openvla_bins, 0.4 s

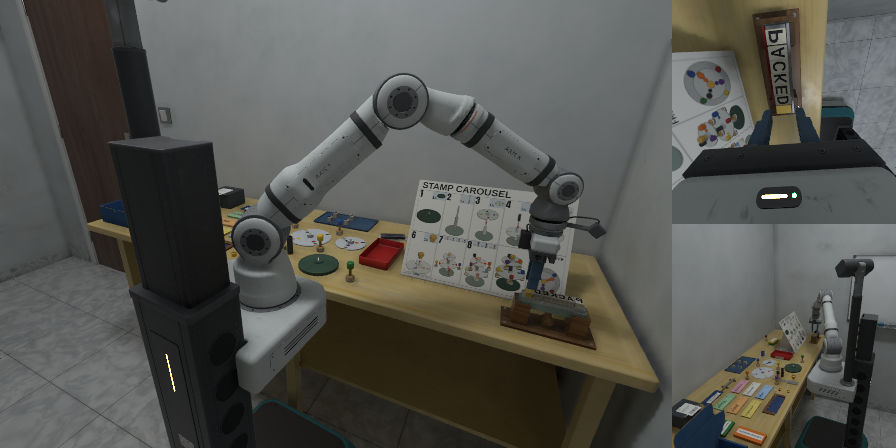R 453 129 770, -1 93 37, -44 33 -83, 34. Base. Camera 518, 1 -93 -37

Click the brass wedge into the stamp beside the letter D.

138 81 105 128 128 127 183 128 128 128
